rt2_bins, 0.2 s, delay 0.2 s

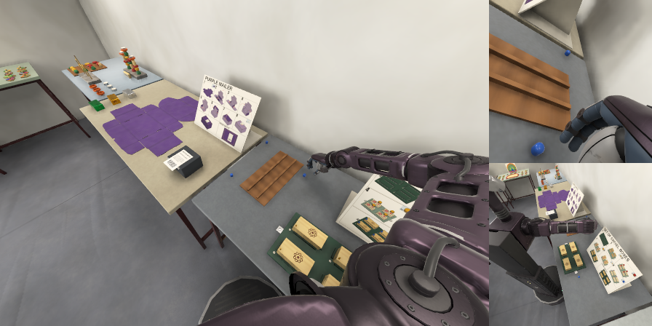R 457 -475 66, 0 1 -100, 100 -1 0, 24, tips 13 21 105, 20 58 105, 5 58 105, -8 34 56, -18 33 50. Base. Camera 124 -30 646, 62 -22 -76, -33 -94 0

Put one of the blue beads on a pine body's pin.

0 128 128 128 128 128 128 178 128 128 128 128 128 128 128 128 128 128 128 128 128 128 128 128 128 128
